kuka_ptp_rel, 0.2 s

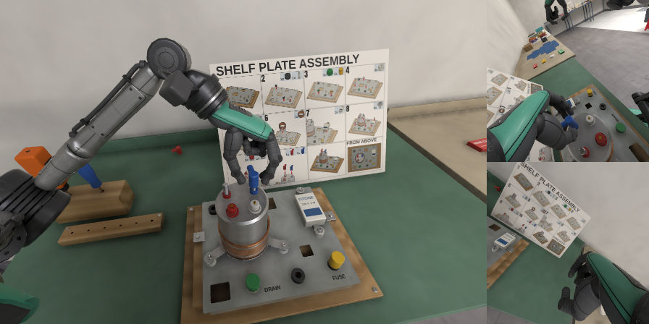R joints 48 76 -1 118 90 -94 12, 428 -331 337, 0 0 -100, 94 34 0, 10, tips 18 29 107, 17 65 108, 6 44 74, -10 40 66, -22 39 59. L joints 60 47 -35 118 95 -88 -2, 396 89 226, -23 -9 -97, -39 92 0, 25, tips 15 -27 124, 24 -67 125, 7 -67 125, -10 -41 62, -21 -39 57. Torso joints 234. Base. Head 16 34. Camera 145 24 492, 71 23 -66, 27 -96 -4

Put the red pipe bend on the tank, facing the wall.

R: GRIP(10.5)
L: PTP_REL {A1 2.26, A2 -0.24, A3 0.92, A4 -0.87, A5 1.22, A6 -1.64, A7 1.57}
L: GRIP(28.8)
L: SET_thumb({thumb_x -0.1, thumb_y 1.5, thumb_z 0.0})
L: SET_index({index_x 0.0, index_y -1.8, index_z 0.0})
L: SET_middle({middle_x 0.0, middle_y -1.9, middle_z 0.0})
L: SET_ring({ring_x 0.1, ring_y -0.5, ring_z 1.2})
L: SET_little({little_x -0.4, little_y 0.0, little_z 1.1})
